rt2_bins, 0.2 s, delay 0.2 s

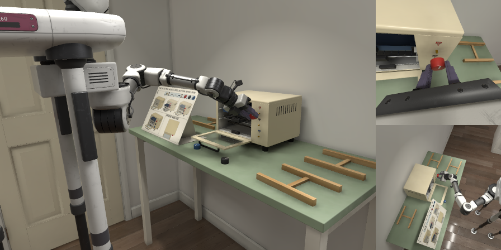R 827 -81 175, 76 -23 -61, 2 -93 37, 32. Base. Camera -22 -829 430, 54 80 -25, 82 -57 -4

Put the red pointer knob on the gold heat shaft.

0 133 128 129 126 127 128 255 128 128 128
